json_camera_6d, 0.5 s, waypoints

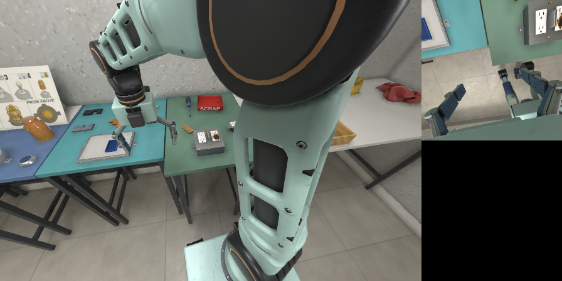R -199 21 518, 0 70 71, 97 -19 18, 138. Base. Camera 549, 0 -70 -71
{"arm": {"position": [-0.199, 0.021, 0.518], "rotation": [-0.260, -0.689, 0.676, 0.965, -0.185, 0.183], "gripper": 0.138}, "base": [0.000, 0.000, 0.000]}

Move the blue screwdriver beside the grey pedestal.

{"arm": {"position": [-0.200, 0.022, 0.518], "rotation": [-0.260, -0.689, 0.677, 0.966, -0.187, 0.182], "gripper": 0.138}, "base": [0.021, 0.055, 0.000]}
